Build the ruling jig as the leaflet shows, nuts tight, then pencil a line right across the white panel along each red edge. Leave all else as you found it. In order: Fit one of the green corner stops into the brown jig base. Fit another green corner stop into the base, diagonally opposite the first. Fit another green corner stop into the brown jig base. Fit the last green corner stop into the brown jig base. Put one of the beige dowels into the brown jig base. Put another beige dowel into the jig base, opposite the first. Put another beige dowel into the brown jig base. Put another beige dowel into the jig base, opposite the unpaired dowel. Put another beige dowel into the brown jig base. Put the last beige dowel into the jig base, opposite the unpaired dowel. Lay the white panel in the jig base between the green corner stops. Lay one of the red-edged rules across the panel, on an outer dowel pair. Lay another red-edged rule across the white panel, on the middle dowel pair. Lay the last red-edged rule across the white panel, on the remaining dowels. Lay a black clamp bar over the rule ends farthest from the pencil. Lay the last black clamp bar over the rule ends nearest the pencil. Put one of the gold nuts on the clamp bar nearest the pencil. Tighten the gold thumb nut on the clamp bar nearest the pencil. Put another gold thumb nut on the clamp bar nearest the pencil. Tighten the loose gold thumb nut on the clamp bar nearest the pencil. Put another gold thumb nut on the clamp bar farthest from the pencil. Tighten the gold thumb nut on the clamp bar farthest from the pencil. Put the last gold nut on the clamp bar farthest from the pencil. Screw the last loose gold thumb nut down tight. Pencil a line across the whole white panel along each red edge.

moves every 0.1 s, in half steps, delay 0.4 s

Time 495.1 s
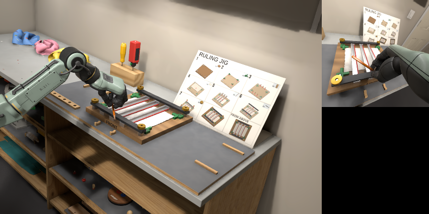C525 R469633540503592538598490516001t519546647i531566650m508568649r487551567e377626465

R502488525531536499500
R500492525532536498500
R502494525532536496500
R501498527531536493500
R501506527529536493500
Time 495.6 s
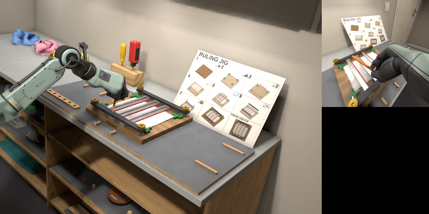C525 R471627547514578560598497480001t519547647i531566650m508568649r487551567e376626465

R501516527527534490500
R501518523525530490500
R499516520521526491500
R501510513512516493500
R501504504
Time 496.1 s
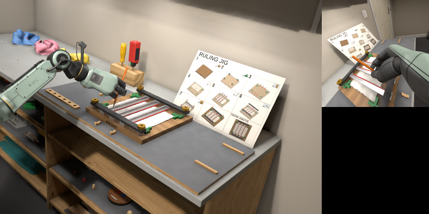C525 R473625555541558571586503448001t519547647i531566650m508568649r487551567e373626465

hold
hold
R495512495501500502500
R491524494
R493522496
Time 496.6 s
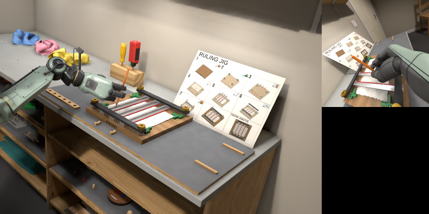C525 R474628559558543569575506434001t519547647i531566650m508568649r487551567e373626467

R496516501
R499512506
R502508509
R505502512
R507502514
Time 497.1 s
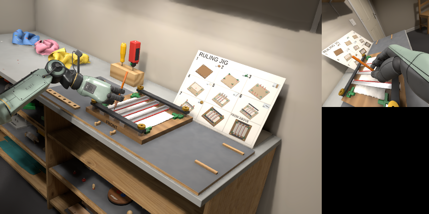C525 R472631558557544569575507434001t519547647i531566650m508568649r487551567e372626465

R505502512
R504502509
R504500507
R506500508
R506500510
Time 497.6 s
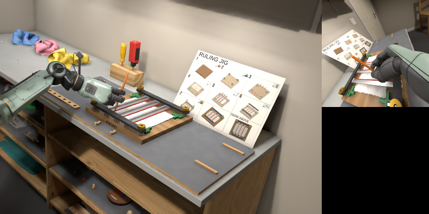C525 R473633560557544569575507434001t519547647i531566650m508568649r487551567e373626467

R506502510
R508500510
R510500511
R510502511
R512502511
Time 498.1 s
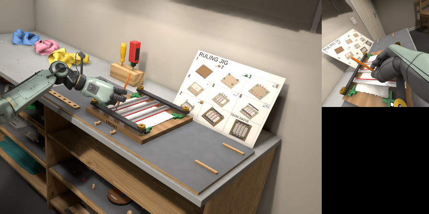C525 R474634563557544569575507434001t518546647i531566650m508568649r487551567e375626470

R511500513
R513500516
R514500518
R516500518
R516502518
